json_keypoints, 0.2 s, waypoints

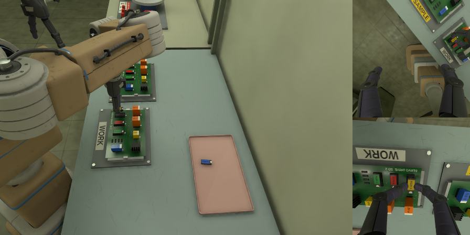R 358 -81 63, -1 0 -100, 76 65 -1, 11, tips 0 -15 146, 0 13 146. L 310 150 274, 0 0 -100, 0 -100 0, 126, tips 0 75 146, 0 -74 147. Base. Camera -62 -591 724, 57 34 -74, 56 -83 5
{"right": {"points": [359.6, -81.0, 182.8, 346.5, -91.1, 63.0, 370.2, -70.9, 62.7], "thumb": [0.0, -14.6, 145.8], "index": [0.0, 13.2, 145.8]}, "left": {"points": [309.9, 150.2, 393.8, 309.7, 77.1, 273.9, 309.8, 223.2, 273.7], "thumb": [0.0, 74.6, 146.0], "index": [0.0, -74.0, 146.5]}, "base": [0.0, 0.0, 0.000]}

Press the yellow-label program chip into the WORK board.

{"right": {"points": [360.2, -83.4, 168.9, 352.2, -89.1, 48.9, 367.4, -76.1, 48.9], "thumb": [0.0, -6.8, 142.9], "index": [0.0, 1.7, 141.3]}, "left": {"points": [309.8, 149.7, 393.9, 309.8, 76.6, 273.9, 309.7, 222.7, 273.9]}, "base": [0.1, -0.3, 0.001]}
